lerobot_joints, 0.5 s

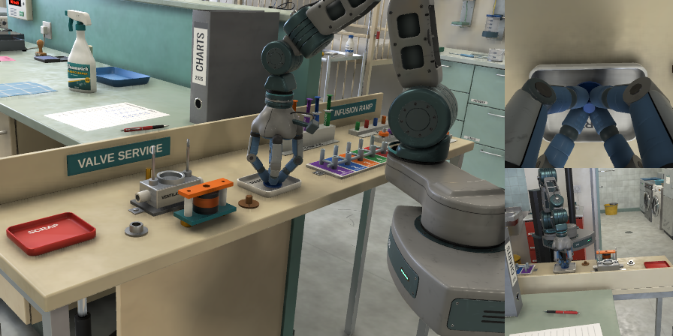R joints 73 -47 8 128 0 44 -27, 373 -291 30, 0 0 -100, 100 1 0, 9, tips 0 -14 157, 14 0 156, 0 14 157, -14 0 157. Torso joints 588. Base. Camera 437 852 439, -1 -94 -33, -100 -1 6
{"j1.pos": 73.4, "j2.pos": -47.2, "j3.pos": 8.3, "j4.pos": 128.2, "j5.pos": 0.2, "j6.pos": 43.7, "j7.pos": -26.7, "grip.pos": 6, "thumb_x.pos": 0.0, "thumb_y.pos": -13.8, "thumb_z.pos": 156.7, "index_x.pos": 14.4, "index_y.pos": 0.0, "index_z.pos": 156.4, "middle_x.pos": 0.0, "middle_y.pos": 14.3, "middle_z.pos": 156.7, "ring_x.pos": -13.7, "ring_y.pos": 0.0, "ring_z.pos": 156.8, "t1.pos": 588.3, "forward.pos": 0.0, "left.pos": 0.0, "turn_left.pos": 0.0}

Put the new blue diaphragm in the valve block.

{"j1.pos": 66.7, "j2.pos": -48.3, "j3.pos": 4.9, "j4.pos": 113.6, "j5.pos": 0.3, "j6.pos": 61.6, "j7.pos": -19.1, "grip.pos": 0, "thumb_x.pos": 0.0, "thumb_y.pos": -6.9, "thumb_z.pos": 153.0, "index_x.pos": 5.1, "index_y.pos": 0.0, "index_z.pos": 151.5, "middle_x.pos": 0.0, "middle_y.pos": 3.8, "middle_z.pos": 150.9, "ring_x.pos": -3.1, "ring_y.pos": 0.0, "ring_z.pos": 150.9, "t1.pos": 588.4, "forward.pos": 0.0, "left.pos": 0.0, "turn_left.pos": 0.0}
